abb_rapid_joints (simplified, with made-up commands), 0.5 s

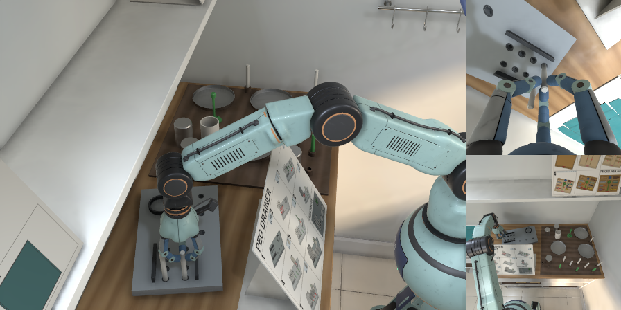R joints -18 51 60 -3 64 -84, 615 200 111, 1 -1 -100, -23 97 -1, 12, tips 0 -12 145, 13 7 145, -12 8 145. Torso joints 309. Base. Camera 324 1054 1148, 15 -76 -64, -98 -17 -2
MoveAbsJ [-18.1,50.5,60.2,-2.6,64.2,-84.3], v10, fine, tool0;
g_MoveTo 11.6;
Set_thumb [0.0,-12.1,145.1];
Set_index [12.9,7.0,144.5];
Set_middle [-12.3,7.7,145.1];
Set_torso [309.3];
Set_base [0.0,0.0,0.0];

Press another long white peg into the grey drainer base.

MoveAbsJ [-17.2,47.8,61.1,-2.4,65.9,-84.3], v60, fine, tool0;
g_MoveTo 38.2;
Set_thumb [0.0,-26.8,146.4];
Set_index [23.3,13.7,146.8];
Set_middle [-23.4,14.2,146.3];
Set_base [0.0,-0.2,0.0];
